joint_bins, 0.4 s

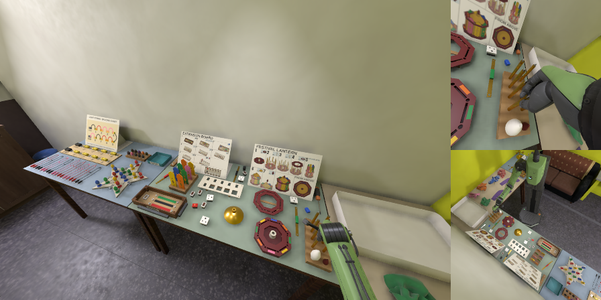R joints 6 26 95 -74 46, 502 -378 907, 0 0 -100, 74 -67 0, 3, tips 16 38 124, 24 57 125, 7 55 125, -10 40 61. Torso joints 837. Base. Camera 138 9 1609, 81 8 -58, 10 -99 0

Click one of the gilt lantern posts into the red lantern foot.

143 126 161 76 131 0 128 129 127 128 127 128 128 128 128 128 128 126 128 128 128 128
